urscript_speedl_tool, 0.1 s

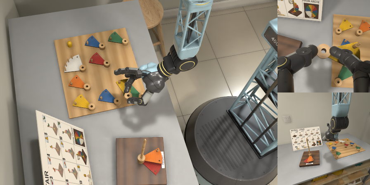R 39 1219 645, -64 75 -17, -28 -2 96, 22, tips 0 -24 175, 30 99 175, 0 21 178, -30 99 175. Camera 1433, 5 88 47, 100 -6 0

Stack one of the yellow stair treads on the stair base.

speedl(in_tool([0.040, -0.132, -0.083, -0.46, -0.05, 0.48]), a=5)
rq_move(243)
set_thumb([0.000, 0.000, 0.000])
set_index([0.000, 0.000, 0.000])
set_middle([0.000, 0.000, 0.000])
set_ring([0.000, 0.000, 0.000])
